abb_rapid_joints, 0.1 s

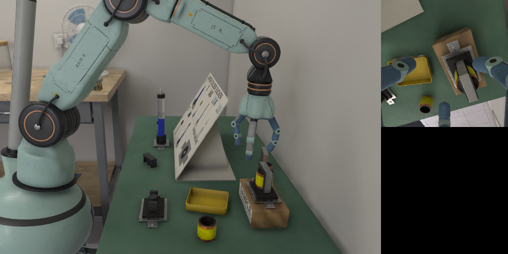R joints 38 20 86 7 66 42, 405 -315 162, -1 0 -100, 13 -99 0, 82, tips 0 -49 146, 43 24 147, -43 25 147. Torso joints 149. Base. Camera -166 -859 501, 52 78 -35, 83 -55 3
MoveAbsJ [38.3,20.1,85.6,7.2,66.1,41.9], vmax, fine, tool0;
g_MoveTo 82.4;
Set_thumb [0.0,-49.2,146.2];
Set_index [42.6,24.5,146.7];
Set_middle [-42.7,24.6,146.7];
Set_torso [149.1];
Set_base [0.0,0.0,0.0];

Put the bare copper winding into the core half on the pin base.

MoveAbsJ [33.6,25.9,76.4,6.6,68.6,45.7], vmax, fine, tool0;
g_MoveTo 82.7;
Set_thumb [0.0,-49.9,145.7];
Set_index [42.8,24.6,146.7];
Set_middle [-42.7,24.5,146.7];
Set_base [-0.1,-0.1,0.0];
